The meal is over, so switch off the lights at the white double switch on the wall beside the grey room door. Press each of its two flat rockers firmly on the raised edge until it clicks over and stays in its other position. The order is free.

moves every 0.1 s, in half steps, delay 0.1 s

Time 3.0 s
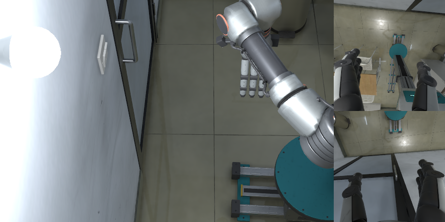C558 R503789560500600500492500400126t500425645i523574647m500574647r477574647e562752614 L540797456500600500508500600126t500576645i523426647m500426647r477426647e571755380

hold
Lt500492504i500504502m500504502r500504502
Lt500462511i500519507m500519507r500519507
Lt500429507i500542510m500542510r500542510
Lt500405489i500553507m500553507r500553507
Lt500415476i500548502m500548502r500548502
Li500529499m500529499r500529499
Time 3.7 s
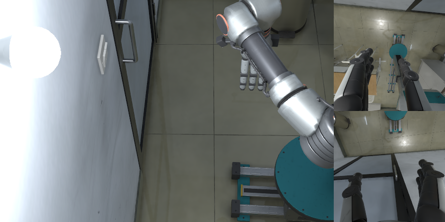C558 R503789560500600500491500400126t500425645i523574647m500574647r477574647e562752614 L540797456500600500508500600039t500518655i523461657m500461657r477461657e571755380

Lt500477487i500507500m500506500r500507500
Lt500489494i500502499m500513498r500502499
Lt500495495i500505491m500529488r500505491
Lt500508499i500508475m500524473r500508475
Lt500519501i500500459m500520457r500500459
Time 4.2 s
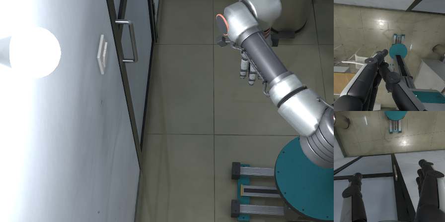C558 R503789560500600500491500400126t500425645i523574647m500574647r477574647e562752614 L540797456500600500508500600000t500480643i523490654m500471657r477490654e571755380

Lt500521500i500494465m500515460r500494465
Lt500521503i500492478m500516469r500492478
Lt500511501i500496492m500504486r500496492
Lt500505501i500497497m500500496r500497497
Lt500501500m500501496
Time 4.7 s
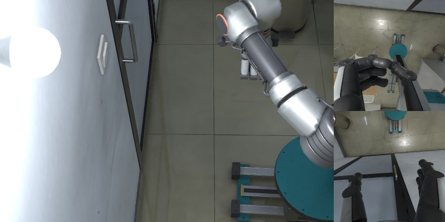C558 R503789560500600500491500400126t500425645i523574647m500574647r477574647e562752614 L540797456500600500508500600000t500499644i523491610m500487614r477491610e571755380

L492504503500500502500t500499499m500501496
L481508508501502506500t500500501m500501496
L458516520503504516500m500501498
L431526532504504526500
L416532539505506531500t500499501m500501499
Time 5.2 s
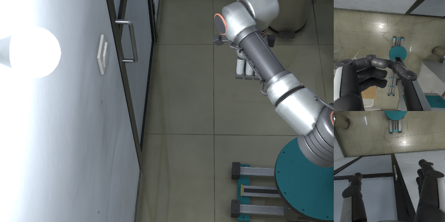C558 R503789560500600500491500400126t500425645i523574647m500574647r477574647e562752614 L535799458494600501509500600000t500501644i523489609m500488609r477489609e569755381

L414534541507506531500e478502520
L414534539507506533500
L412532539507506535500
L412534539507506535500
L414536539507506535500
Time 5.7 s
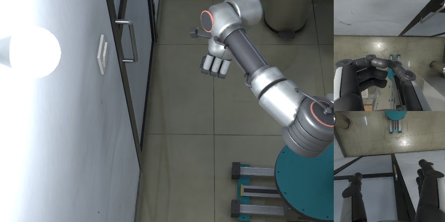C558 R503789560500600500491500400126t500425645i523574647m500574647r477574647e562752614 L511808469467594507515498599000t500500645i523489609m500488608r477489609e562757388

L412534539507506535500
L412534541507506533500e472516526
L414534541507506533500e471516530
L414536539507506535500e471522530
L412536539507506535500
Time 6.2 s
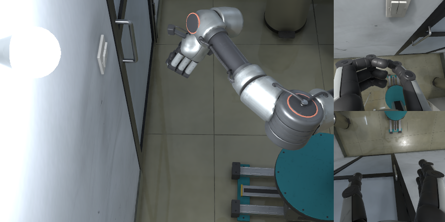C558 R503789560500600500491500400126t500425645i523574647m500574647r477574647e562752614 L487818480441580515522497598000t500500645i523489609m500488608r477489609e553761395

L412534539507506535500
L419532537505506533500
L429530532506506529500
L446522525504504522500
L465514515503502514500
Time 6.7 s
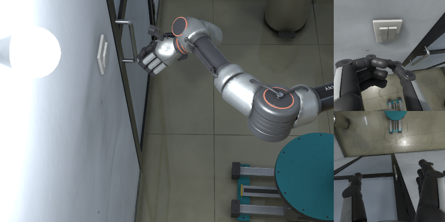C558 R503789560500600500491500400126t500425645i523574647m500574647r477574647e562752614 L464826491423559523528500596000t500500645i523489609m500488608r477489609e545771405

L481508506503502508500
hold
hold
hold
L496498500
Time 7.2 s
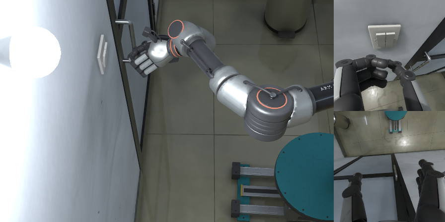C558 R503789560500600500491500400126t500425645i523574647m500574647r477574647e562752614 L459828493419553525530500596000t500500645i523489609m500488608r477489609e543774407

L484492497
L470484495e497488512
L458480492
L452482494
L456488496
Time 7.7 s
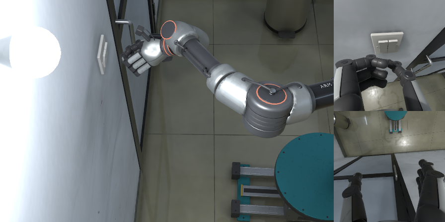C558 R503789560500600500491500400126t500425645i523574647m500574647r477574647e562752614 L453825492419553525529500596000t500500645i523489609m500488608r477489609e542772409

L464494499
L472498502
L476500502
L480500500
L484498501
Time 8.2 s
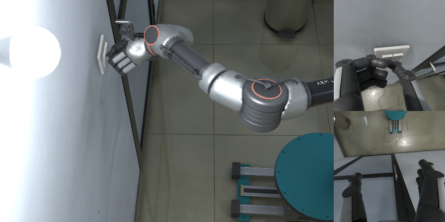C558 R503789560500600500491500400126t500425645i523574647m500574647r477574647e562752614 L444824492419553525529500596000t500500645i523489609m500488608r477489609e540774413

L490498501
L494498499
L506502499t500501500
L520504502
L525502510
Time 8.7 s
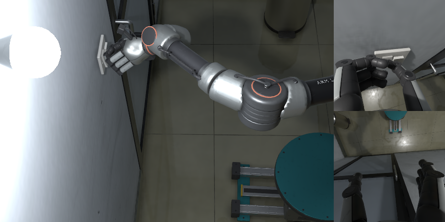C558 R503789560500600500491500400126t500425645i523574647m500574647r477574647e562752614 L443824492419553525530500596000t500499645i523489609m500488608r477489609e540774414

L522498522
L512498529
L495500530
L484502519
L479502508
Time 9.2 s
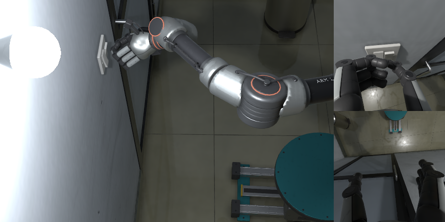C558 R504789560500600500491500400126t500425645i523574647m500574647r477574647e562752614 L447824497419553525529500596000t500500645i523489609m500488608r477489609e539773416

L478500500
L484498501
L492498501
Lt500500501
hold
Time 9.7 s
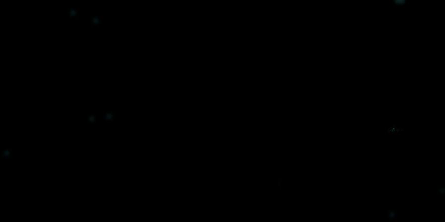C558 R504789560500600500491500400126t500425645i523574647m500574647r477574647e562752614 L443823498419553525529500596000t500500644i523489609m500488608r477489609e538774419

hold
L508504497e504488494
L527504494t500502502e507486485
L553502491t500501501
L574498482
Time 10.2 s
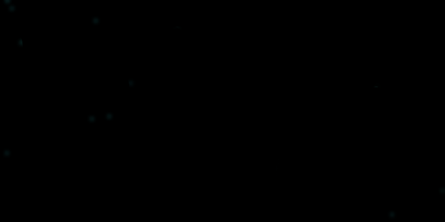C558 R503789560500600500491500400126t500425645i523574647m500574647r477574647e562752614 L445824498419553525529500596000t500500645i523489609m500488608r477489609e539773417

L584498475t500500499
L585500469
L567500472e524488458
L544502478
L523502490
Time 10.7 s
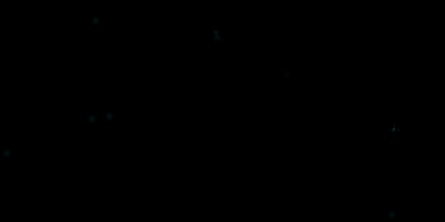C558 R503789560500600500491500400126t500425645i523574647m500574647r477574647e562752614 L466823491419553525529500596000t500500645i523489609m500488608r477489609e546770404

hold
hold
L500500500
hold
hold
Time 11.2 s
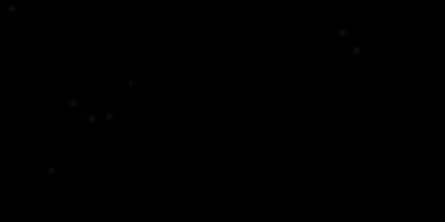C558 R503789560500600500491500400126t500425645i523574647m500574647r477574647e562752614 L469824490419553525529500596000t500500645i523489609m500488608r477489609e547769402

hold
hold
hold
hold
hold
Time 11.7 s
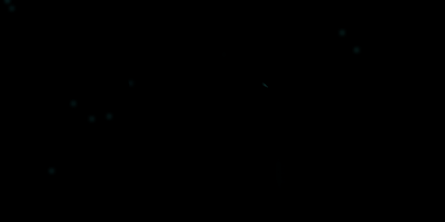C558 R503789560500600500491500400126t500425645i523574647m500574647r477574647e562752614 L469824490419553525529500596000t500500645i523489609m500488608r477489609e547769402

done
